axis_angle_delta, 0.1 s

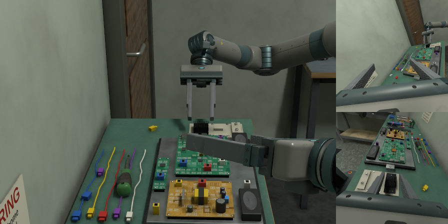R 548 -112 51, -2 78 -63, 100 2 0, 53. L 482 549 290, 70 -68 -20, -70 -64 -31, 128. Base. Camera 497 1234 629, 10 -92 -39, -99 -10 -2

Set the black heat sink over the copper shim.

right position: 0.0 0.0 -0.3; rotation: -0.53 0.38 0.76 0.2
left position: 0.0 0.0 0.0; rotation: 0.80 -0.60 0.04 0.1
base: 0.0 0.0 0.0
